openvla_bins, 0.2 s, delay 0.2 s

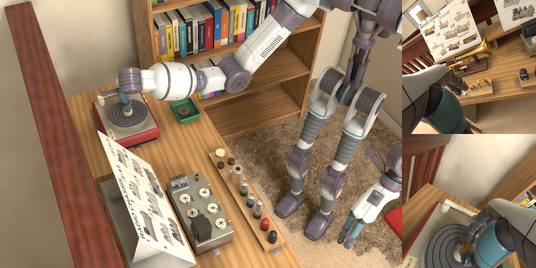R -299 -118 1788, 0 66 75, -27 -72 64, 14, tips 21 39 153, 34 73 155, 9 73 154. L 468 275 1343, 1 66 75, 68 -55 48, 119, tips 21 14 152, 30 -130 154, 6 -130 154. Base. Camera 1404, 0 -66 -75

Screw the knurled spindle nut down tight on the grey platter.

128 128 128 127 121 121 33 129 127 128 128 130 128 128 129 127 128 128 128 128 128 128 255 128 128 128 128 128 128 128 128 128 128 128 128
